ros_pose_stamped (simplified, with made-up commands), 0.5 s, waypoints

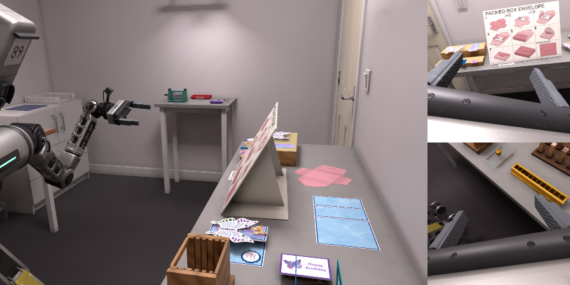R 282 -599 176, 59 52 -62, 66 -75 0, 110. L 348 537 220, 96 -26 -7, -27 -90 -34, 110. Base. Camera 587 -820 488, 3 96 -28, 100 -3 -2
right_pose: {position: {x: 0.2816, y: -0.5993, z: 0.1764}, orientation: {x: -0.842, y: -0.315, z: -0.410, w: 0.153}}
right_gripper: {position: 0.1100}
left_pose: {position: {x: 0.3483, y: 0.5369, z: 0.2199}, orientation: {x: -0.698, y: 0.219, z: -0.682, w: 0.028}}
left_gripper: {position: 0.1100}
base: {forward: 0.0000, left: 0.0000, turn_left: 0.000}

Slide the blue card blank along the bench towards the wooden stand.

right_pose: {position: {x: 0.2832, y: -0.5984, z: 0.1763}, orientation: {x: -0.842, y: -0.315, z: -0.410, w: 0.153}}
left_pose: {position: {x: 0.3476, y: 0.5379, z: 0.2198}, orientation: {x: -0.698, y: 0.218, z: -0.682, w: 0.027}}
base: {forward: 0.0188, left: 0.0016, turn_left: 0.154}
